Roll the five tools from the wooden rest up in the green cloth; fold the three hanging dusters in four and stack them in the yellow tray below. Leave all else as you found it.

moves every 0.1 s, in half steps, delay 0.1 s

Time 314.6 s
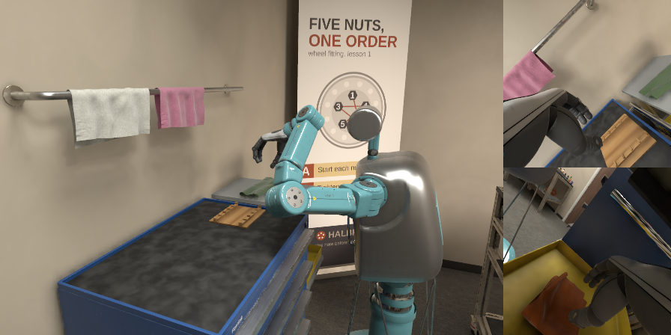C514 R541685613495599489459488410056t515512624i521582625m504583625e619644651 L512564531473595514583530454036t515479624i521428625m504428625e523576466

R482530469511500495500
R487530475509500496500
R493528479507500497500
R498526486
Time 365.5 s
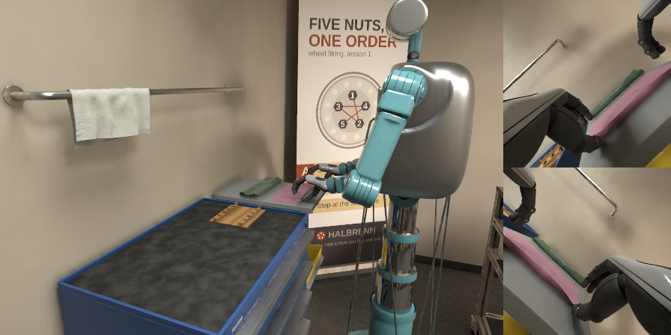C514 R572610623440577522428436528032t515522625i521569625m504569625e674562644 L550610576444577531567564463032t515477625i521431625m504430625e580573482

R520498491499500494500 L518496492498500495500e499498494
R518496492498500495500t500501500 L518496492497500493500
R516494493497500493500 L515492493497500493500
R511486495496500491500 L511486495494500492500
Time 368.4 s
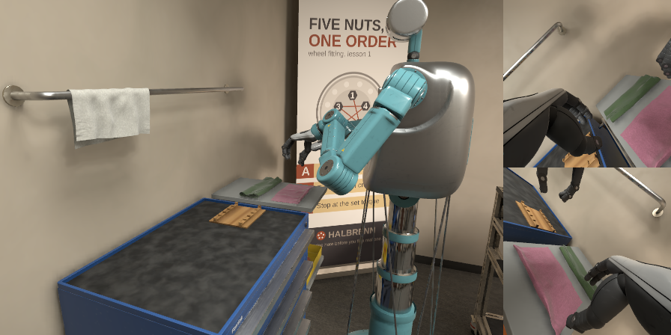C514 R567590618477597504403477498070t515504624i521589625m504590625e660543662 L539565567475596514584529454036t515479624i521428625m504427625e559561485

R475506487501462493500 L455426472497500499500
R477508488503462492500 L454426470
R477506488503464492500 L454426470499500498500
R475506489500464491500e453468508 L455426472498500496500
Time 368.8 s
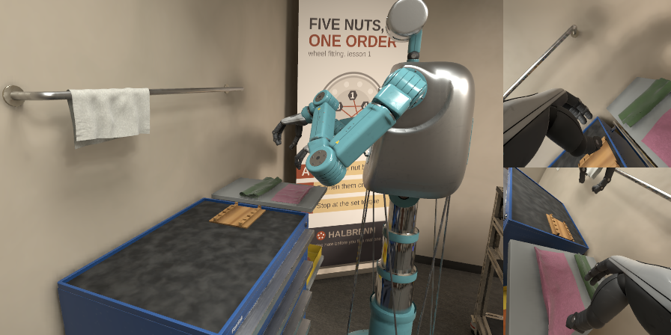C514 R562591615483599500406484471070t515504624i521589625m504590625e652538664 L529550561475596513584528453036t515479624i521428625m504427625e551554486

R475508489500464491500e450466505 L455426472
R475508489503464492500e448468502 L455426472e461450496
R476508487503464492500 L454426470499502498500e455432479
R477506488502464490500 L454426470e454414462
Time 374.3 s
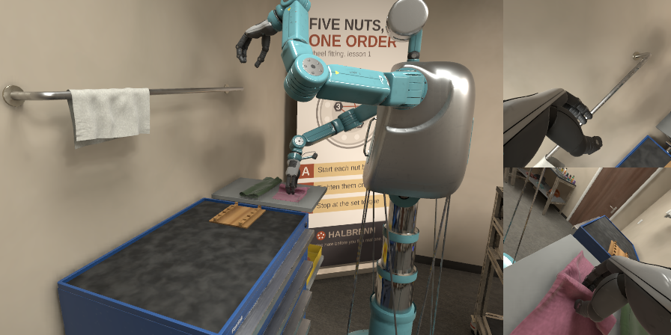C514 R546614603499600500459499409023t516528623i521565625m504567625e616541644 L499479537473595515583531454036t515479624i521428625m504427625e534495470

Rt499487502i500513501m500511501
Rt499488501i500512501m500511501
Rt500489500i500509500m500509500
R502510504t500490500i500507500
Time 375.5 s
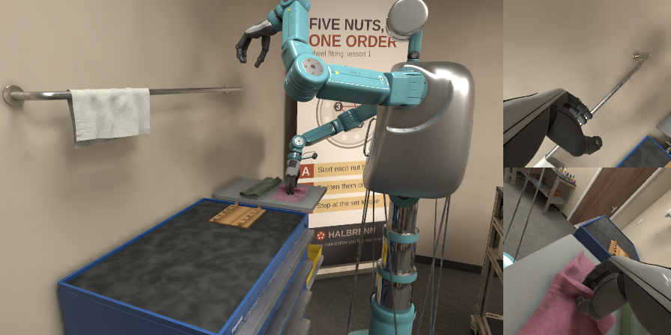C514 R546615604500600500460500409013t517540620i521565623m504571623e616541644 L499480537473595515583531455036t515479624i521428625m504427625e534495470

R502508504t499497502i500499500m500497501
Rt499493503i500501501
R503508503t499493503i500502502
Rt500494502i500503501
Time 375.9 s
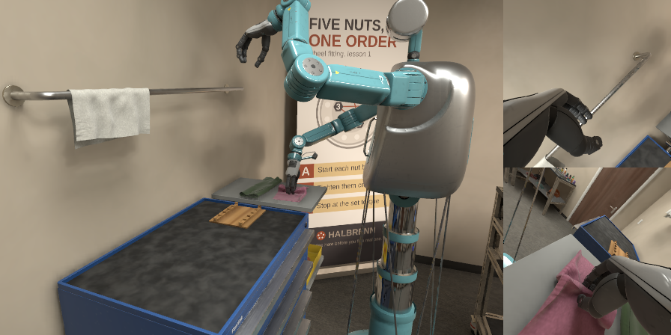C514 R546615603499600500459499409014t516536622i521563624m504568624e616541644 L500479537473595515583531454036t515479624i521428625m504427625e534495470

Rt500493502i500505501m500501501
Rt500489502i500507501m500503501
Rt499486502i500508501m500504501
Rt499486502i500507501
Rt500487501i501507501m500504501
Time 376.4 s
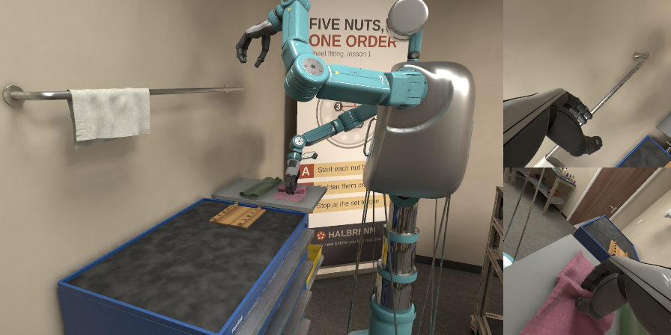C514 R546614604499600500459500409025t515529623i521568624m504570624e616541644 L500479537473595515583531454036t515479624i521428625m504427625e534495470

Rt500489501
R503510503t500491501i501504501
R503508503t500499501i500500501m500499501
Rt501505500i500499500m500499500
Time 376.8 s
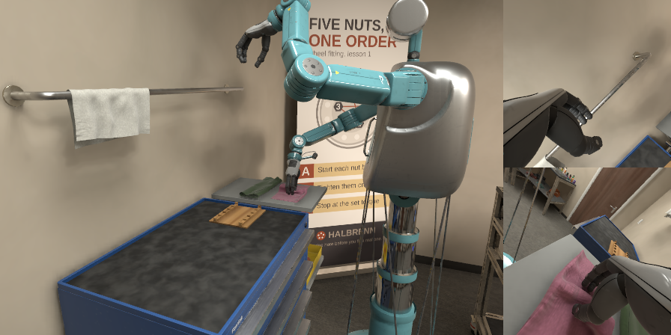C514 R545614604500600500459500409038t515520624i521572625m504572625e616541644 L500480537473595515583531454036t515479624i521428625m504427625e534495470

Rt501514498i500493499m500496499
Rt502521495i499489497m500494498
Rt502522494i499487497m500493498
Rt501516495i499489497m500494498
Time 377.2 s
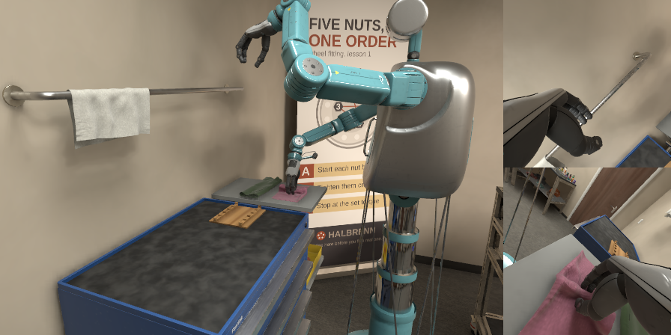C514 R546615604500600500460500409011t516538621i520562623m504566623e616541644 L499480538473595515583531454036t515479624i521428625m504427625e534495470

Rt500507499i500494499m500496500
R501506502t500500501i500498500
R501508502t499496503i500500501m500500502
Rt499494502m500500501
Rt499494502i500501501
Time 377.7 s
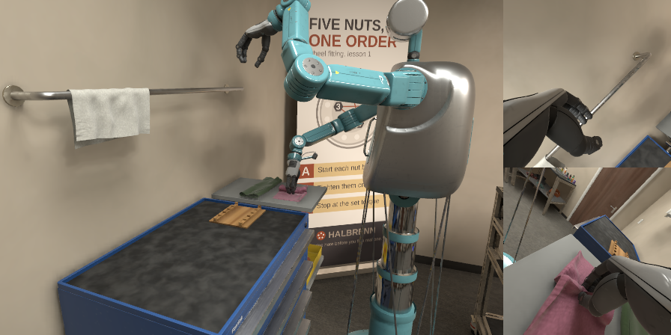C514 R546615604500600500459500409006t516540621i520560624m504562624e616541644 L500479537473595515583531454036t515479624i521428625m504427625e534495470

Rt499493502i501502501m500501501
Rt499491504i501503502
Rt499495502i500503501m500502501
R503508503t500500501i500500501m500500501
Rt500501500i500499500m500499500
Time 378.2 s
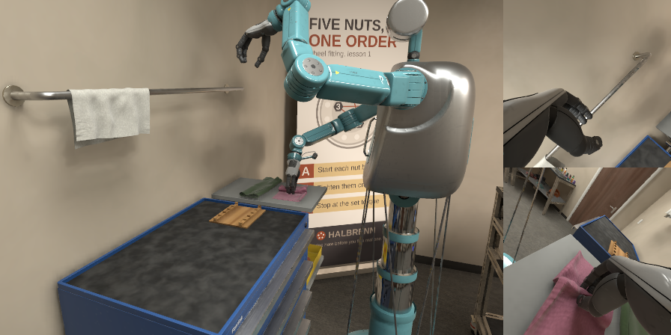C514 R545614603500600500459500409010t516538622i521561625m504563625e616541644 L500479537473595515583531454036t515479624i521428625m504427625e534495470

Rt500502500i500498500m500498500
Rt500506498i500495498m500497499
Rt501509497i500493498m500496499
Rt501514495i500490496m500494498
Rt502515494i499489496m500494498
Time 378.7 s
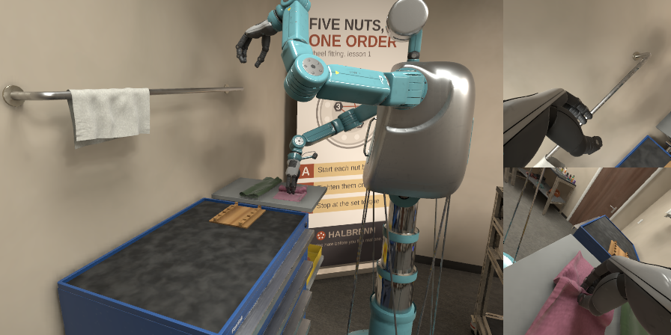C514 R546614604500600500459500409003t516542621i521559624m504560624e616541644 L499480537473595515583531454036t515479624i521428625m504427625e534495470

Rt502516493i499487495m500495498
R503508503t502516493m500495498
Ri499486495
hold
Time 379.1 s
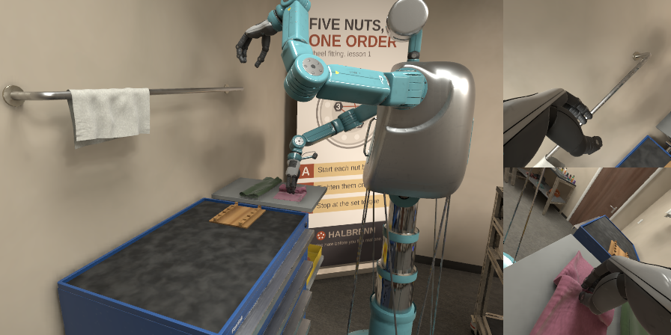C514 R546614604500600500459500409000t516544621i521558624m504557623e616541644 L500479537473595515583531454036t515479624i521428625m504427625e534495470

Rt502516493i499485495m500495499
Rm500495498
R502510504t503517492i500485494
Rt503518492i500484494m501495498
R502508504
hold
Rm500494498
hold
Rt502519491
Ri499484493m500494497
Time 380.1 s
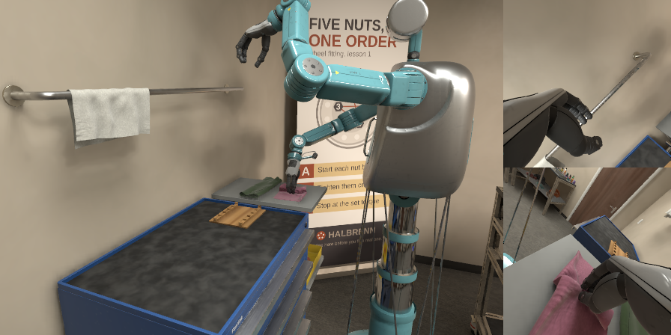C514 R546614604500600500459500409000t516544622i521558625m504555624e616541644 L499479537473595515583531454036t515479624i521428625m504427625e534495470

R500500500500500500500
hold
R501504502
R503500503
R503488503
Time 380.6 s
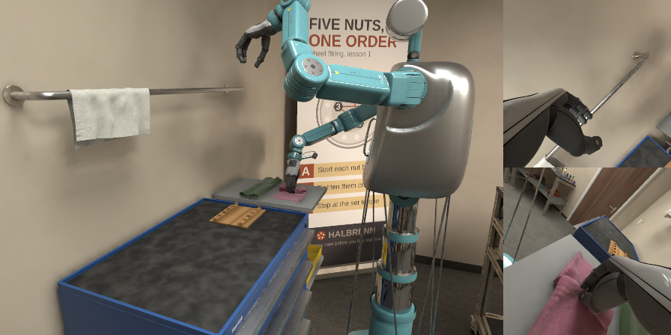C514 R546614604500600500459499409000t516544622i521558625m504555624e617541645 L499480537473595515583531454036t515479624i521428625m504427625e534495470

R501480502498500501500
R500476500
R500474500498500501500
R501474502498500501500
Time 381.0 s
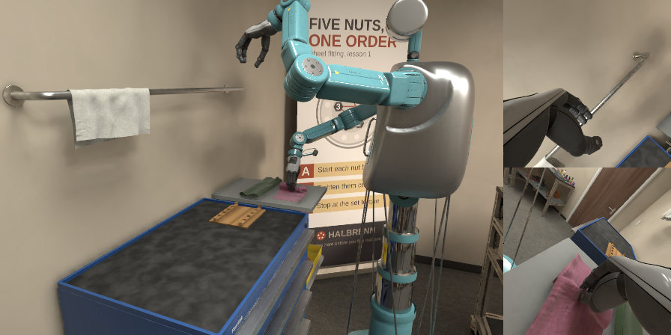C514 R546609604499600499459498409000t515544622i521558625m504555624e618539647 L499480538473595515583531454036t515479624i521428625m504427625e534495470

R501474502496500502500
R500476500
R498476501497500499500
R500476500497500499500
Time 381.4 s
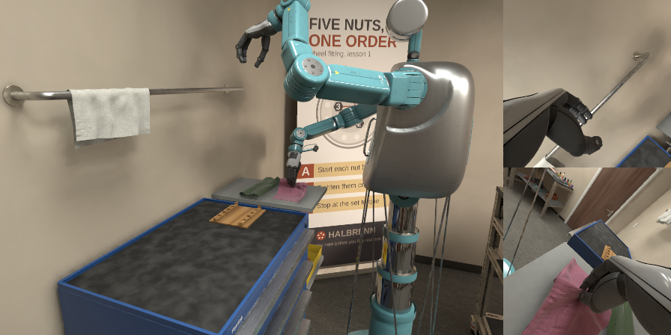C514 R546604604498600497459496409000t515544622i521558625m504555624e619537649 L499480538473595515583531454036t515479624i521428625m504427625e534495470

R500482500
R500488500498500501500
R500492500
hold
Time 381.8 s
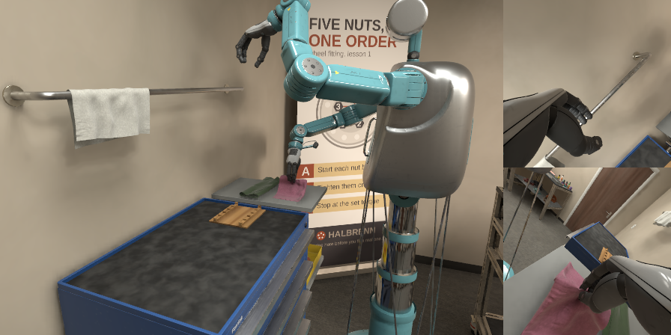C514 R546601604498600495459495409000t515544622i521558625m504555624e619536650 L499480538473595515583531454036t515479624i521428625m504427625e534495470

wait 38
R500498500
R500494500
R501488502498500501500
R501484502
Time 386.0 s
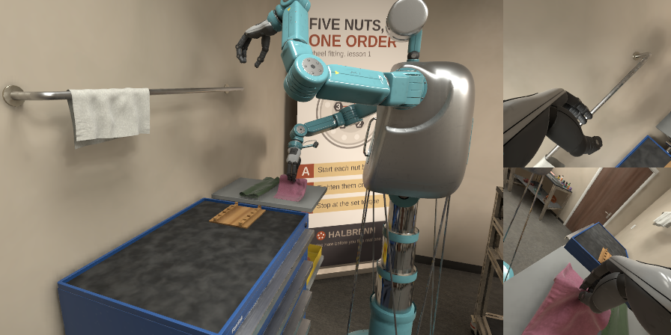C514 R546600604498600495459495409000t515544622i521557625m504555624e619536651 L499480538473595515583531454036t515479624i521428625m504427625e534495470

R501480502498500501500
R501474502496500502500
R501468502496500502500e506484513
R501466502496500502500e504480514
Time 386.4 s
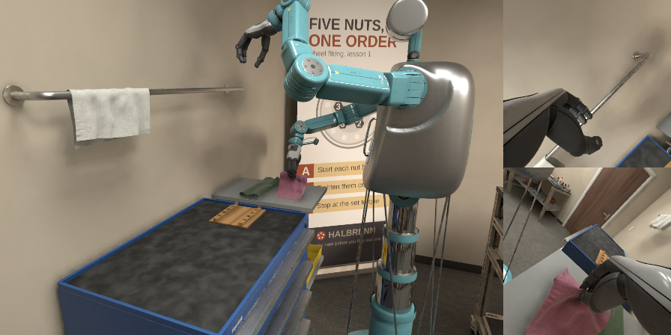C514 R546595604497600493459492409000t515544622i521557625m504555624e620533653 L499480538473595515583531454036t515479624i521428625m504427625e534495470

R501464502496500502500
R501464502495500502500
R502464504495500502500
R505466506495500502500
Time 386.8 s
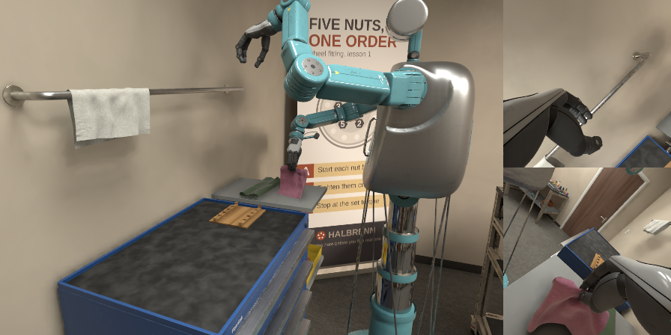C514 R546587605495599490459489409000t515544622i521557625m504555624e622530655 L499480538473595515583531454036t515479624i521428625m504427625e534495470

R508468512495500502500
R509470520493500503500
R515474528491500504500
R518478536491500504500
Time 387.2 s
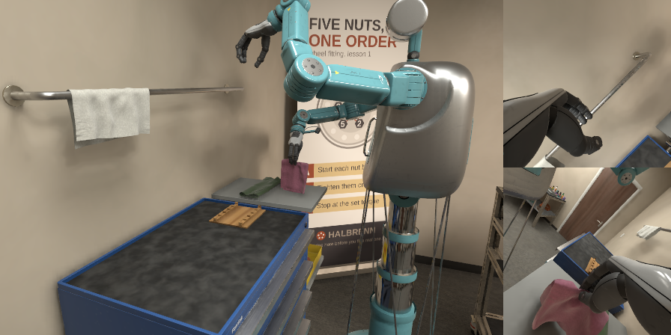C514 R548581608493599486460484410000t515544622i521557625m504555624e626529659 L499480538473595515583531454036t515479624i521428625m504427625e534495470

R522480543488500503500
R525482550486500504500
R527486556487502506500
R527486556487502506500e544498520
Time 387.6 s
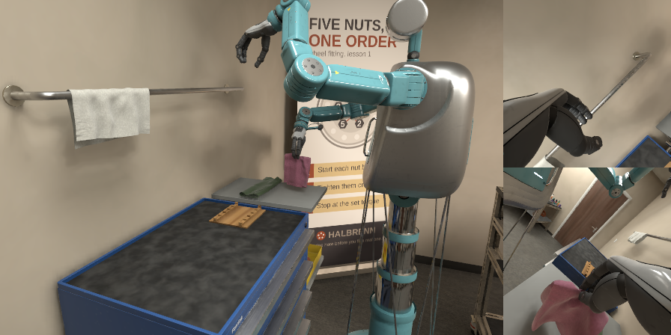C514 R553576617489597477460475412000t515544622i521557625m504555624e635530663 L499480538473595515583531454036t515479624i521428625m504427625e534495470

R527486556487500506500e538496516
R528486557487500506500e536498512
R528490557487502506500e535500510
R528492557486502504500
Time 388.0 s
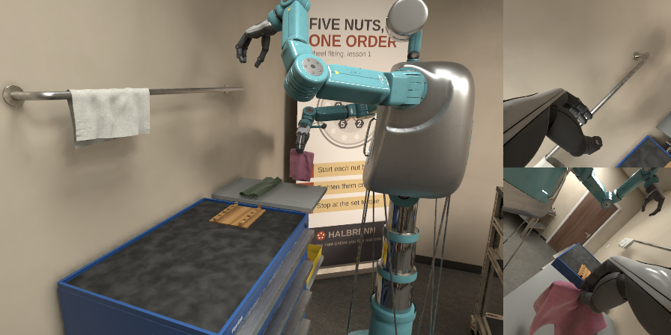C514 R559573629485594468461465415000t515544622i521557625m504555624e643529666 L499480538473595515583531454036t515479624i521428625m504427625e534495470

R528494557488500503500
R526494558489500505500
R528496557489500505500
R528496557491500504500
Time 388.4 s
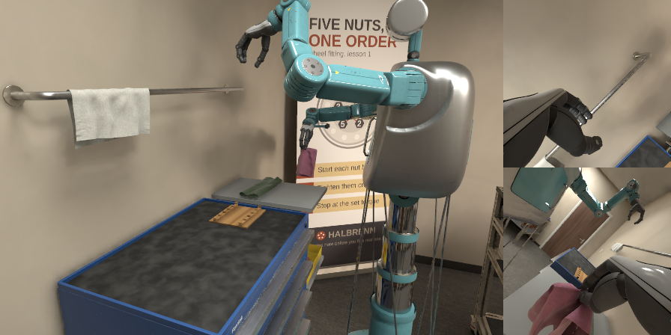C514 R564572641481590460462456419000t515544622i521557625m504555624e648530667 L499480538473595515583531454036t515479624i521428625m504427625e534495470

R528496557491502504500
R526496558491502504500
R524498553491500504500
R522498545493500503500
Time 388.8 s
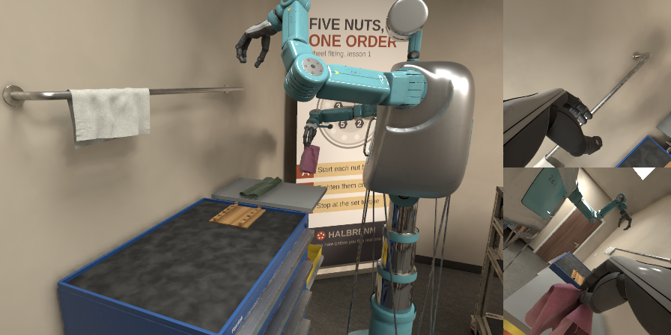C514 R570570653477586454463449423000t515544622i521557625m504555624e649530667 L499480538473595515583531454036t515479624i521428625m504427625e534495470

R518498536495500502500
R514498531495500502500e494492501
R510500522
R507498515498500501500
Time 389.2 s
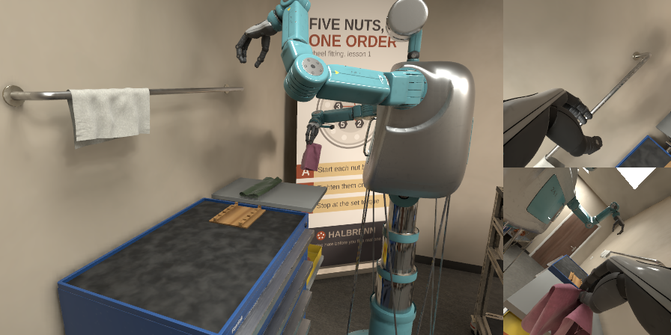C514 R574570660475583450464444425000t515544622i521557625m504555624e648529667 L499480538473595515583531454036t515479624i521428625m504427625e534495470

R502500505
hold
hold
hold
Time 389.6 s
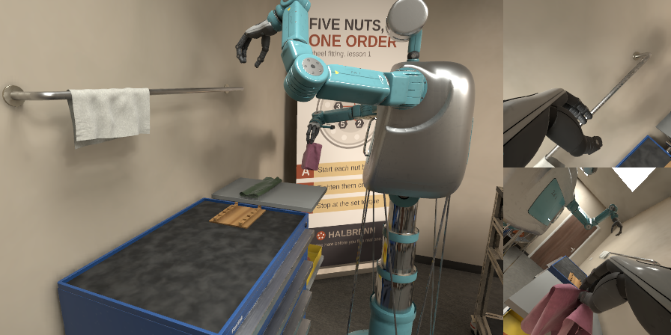C514 R574570661475583450464444425000t515544622i521557625m504555624e648529667 L499480538473595515583531454036t515479624i521428625m504427625e534495470

hold
hold
hold
hold
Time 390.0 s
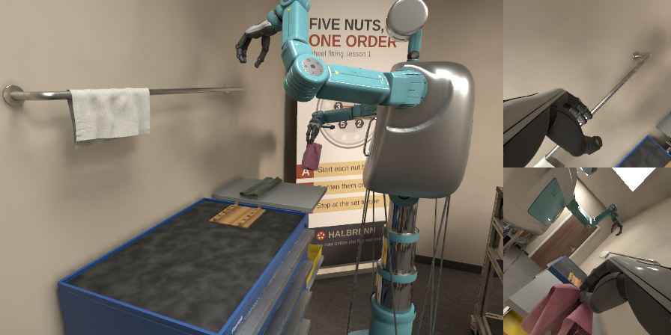C514 R574570661475583450464444425000t515544622i521557625m504555624e648529667 L499480538473595515583531454036t515479624i521428625m504427625e534495470

hold
hold
hold
hold
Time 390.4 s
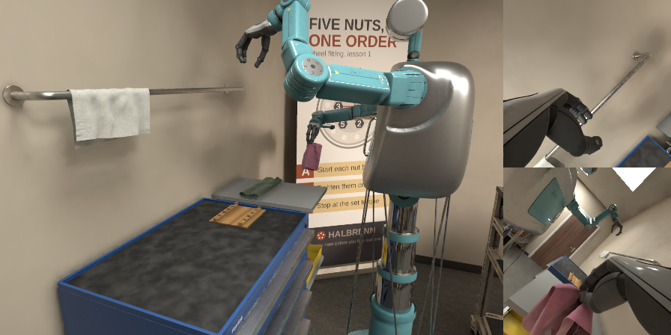C514 R574570661475583450464444425000t515544622i521557625m504555624e648529667 L499480538473595515583531454036t515479624i521428625m504427625e534495470

hold
hold
hold
hold
